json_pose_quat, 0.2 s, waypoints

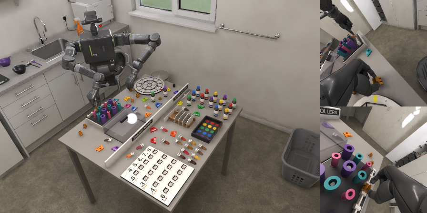R 625 -93 102, 0 -1 -100, 67 -74 1, 10, tips 15 30 124, 16 64 125, 6 45 63, -10 43 56, -22 41 51. L 387 213 34, 0 0 -100, -56 83 0, 7, tips 15 -30 125, 16 -60 126, 6 -43 74, -10 -40 66, -22 -39 60. Base. Camera 2249 81 1313, -76 16 -63, 25 97 -6
{"right": {"position": [0.625, -0.093, 0.102], "rotation": [0.004, 0.933, 0.359, -0.001], "gripper": 0.010, "thumb": [0.015, 0.030, 0.124], "index": [0.016, 0.064, 0.125], "middle": [0.006, 0.045, 0.063], "ring": [-0.010, 0.043, 0.056], "little": [-0.022, 0.041, 0.051]}, "left": {"position": [0.387, 0.213, 0.034], "rotation": [0.001, 0.292, -0.957, 0.002], "gripper": 0.007, "thumb": [0.015, -0.030, 0.125], "index": [0.016, -0.060, 0.126], "middle": [0.006, -0.043, 0.074], "ring": [-0.010, -0.040, 0.066], "little": [-0.022, -0.039, 0.060]}, "base": [0.000, 0.000, 0.000]}

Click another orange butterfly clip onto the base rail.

{"right": {"position": [0.606, -0.112, 0.126], "rotation": [0.004, 0.925, 0.379, -0.001], "gripper": 0.011, "thumb": [0.015, 0.029, 0.124], "index": [0.016, 0.066, 0.125], "middle": [0.006, 0.044, 0.068], "ring": [-0.010, 0.042, 0.059], "little": [-0.022, 0.040, 0.054]}, "left": {"position": [0.386, 0.213, 0.034], "gripper": 0.000, "thumb": [0.016, -0.038, 0.123], "index": [0.017, -0.051, 0.123], "middle": [0.006, -0.043, 0.072], "ring": [-0.010, -0.040, 0.063], "little": [-0.021, -0.039, 0.058]}}
